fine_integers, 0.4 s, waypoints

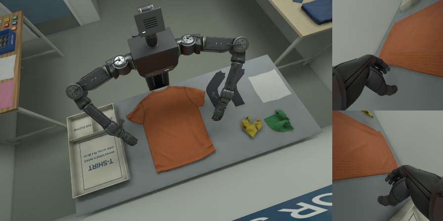R 447 -327 121, 0 0 -100, 77 64 0, 42, tips 13 12 104, 18 67 105, 3 67 106, -11 67 102, -23 69 92. L 471 293 122, 0 0 -100, -76 65 0, 42, tips 13 -12 104, 18 -67 105, 4 -66 105, -10 -67 102, -23 -69 92. Base. Camera 721 -86 1187, -35 5 -93, 31 95 -7
44667,-32685,12116,-13361,-28415,30,4240,1262,1183,10436,1762,6677,10540,304,6688,10552,-1055,6728,10204,-2340,6880,9197,47130,29324,12162,13187,-28484,-43,4160,1274,-1222,10407,1779,-6655,10526,382,-6630,10481,-1045,-6728,10200,-2311,-6885,9186,0,0,0

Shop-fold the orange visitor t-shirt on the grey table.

44839,-32669,12031,-13362,-28413,33,4259,1248,1183,10431,1765,6673,10542,343,6725,10554,-1053,6733,10201,-2317,6866,9177,47312,29379,12064,13193,-28476,-49,4151,1277,-1230,10409,1782,-6650,10528,381,-6619,10481,-1042,-6733,10196,-2303,-6890,9183,-2185,-105,0
